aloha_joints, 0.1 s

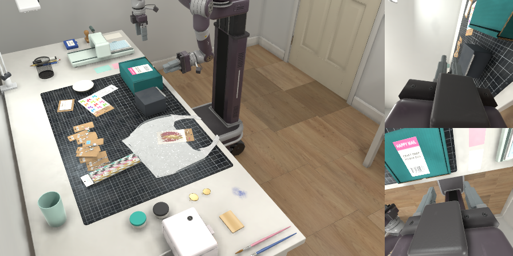R joints -25 36 27 96 0 22 25, 404 -25 216, -1 0 -100, 0 -100 0, 70. L joints 36 57 84 61 -37 -101 -103, 399 272 163, 99 -1 -11, -11 1 -99, 14. Torso joints 839. Base. Camera 970 1635 1011, -36 -68 -64, -88 47 0
[0.625, 0.988, 1.459, 1.059, -0.642, -1.758, -1.794, 0.15, -0.443, 0.636, 0.463, 1.671, 0.007, 0.381, 0.437, 0.74, 0.839, 0.000, 0.000, 0.000]

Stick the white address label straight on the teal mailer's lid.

done
